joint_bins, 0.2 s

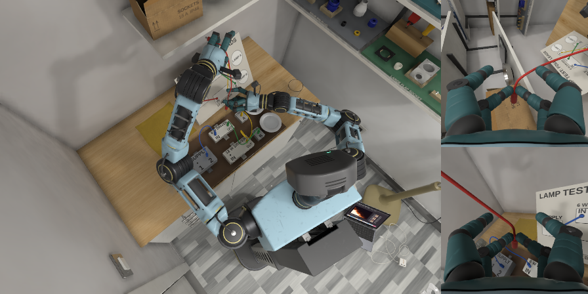R joints 44 46 -48 118 57 -27 122, 547 -14 326, 60 79 -15, 69 -60 -40, 66, tips 19 -41 131, 19 41 131, -19 9 127, -19 -9 127. L joints 97 17 -31 85 70 -84 7, 544 16 659, 63 -70 -34, -17 31 -94, 66, tips 19 41 131, 19 -41 131, -19 -9 127, -19 9 127. Torso joints 824. Base. Camera 62 283 1260, 31 -17 -94, -47 -88 0

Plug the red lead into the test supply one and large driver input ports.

125 129 131 134 122 125 133 152 128 128 128 128 128 128 128 128 128 128 128 128 129 130 129 134 129 126 132 151 128 128 128 128 128 128 128 128 128 128 128 128 128 109 135 124
